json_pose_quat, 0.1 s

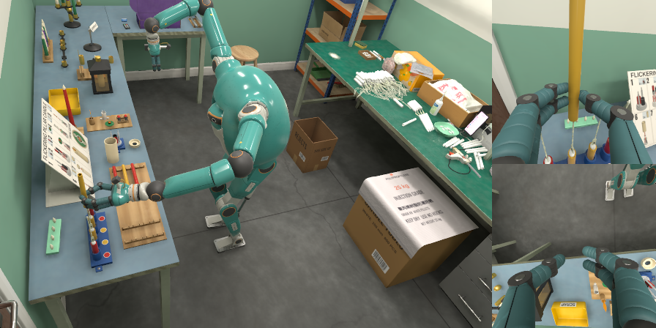R 359 -429 285, -8 -12 -99, 6 99 -12, 26, tips 0 -22 145, 12 21 146, -12 21 146. L 725 442 294, 97 -22 -13, -22 -97 -2, 10, tips 0 14 145, 12 -13 146, -12 -13 146. Base. Camera 605 1335 1260, -33 -66 -67, -94 32 14
{"right": {"position": [0.359, -0.429, 0.285], "rotation": [0.039, -0.032, -0.997, 0.061], "gripper": 0.026, "thumb": [0.000, -0.022, 0.145], "index": [0.012, 0.021, 0.146], "middle": [-0.012, 0.021, 0.146]}, "left": {"position": [0.725, 0.442, 0.294], "rotation": [0.068, 0.747, -0.091, 0.655], "gripper": 0.010, "thumb": [0.000, 0.014, 0.145], "index": [0.012, -0.013, 0.146], "middle": [-0.012, -0.013, 0.146]}, "base": [0.000, 0.000, 0.000]}

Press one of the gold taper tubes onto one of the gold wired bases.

{"left": {"position": [0.725, 0.442, 0.257], "gripper": 0.000, "thumb": [0.000, -0.010, 0.132], "index": [0.012, 0.007, 0.137], "middle": [-0.012, 0.007, 0.136]}}
